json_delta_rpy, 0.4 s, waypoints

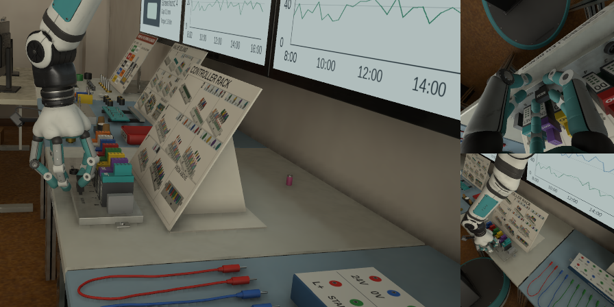R 177 -109 827, 15 1 -99, 99 4 15, 41, tips 0 -29 147, 27 -9 147, 18 22 146, -19 21 146, -27 -9 147. Base. Camera 124 -1185 1160, 32 92 -24, 95 -31 9

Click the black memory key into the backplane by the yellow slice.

{"arm": {"position": {"x": 1.5, "y": 2.1, "z": 0.9}, "rotation": {"roll": -0.2, "pitch": 0.1, "yaw": -0.1}, "grip": 0.17, "thumb": {"thumb_x": 0.0, "thumb_y": -0.2, "thumb_z": -0.2}, "index": {"index_x": 0.2, "index_y": 0.0, "index_z": 0.2}, "middle": {"middle_x": -37.9, "middle_y": -7.0, "middle_z": -19.5}, "ring": {"ring_x": 38.0, "ring_y": -5.7, "ring_z": -18.6}, "little": {"little_x": 0.1, "little_y": 0.0, "little_z": 0.0}}}
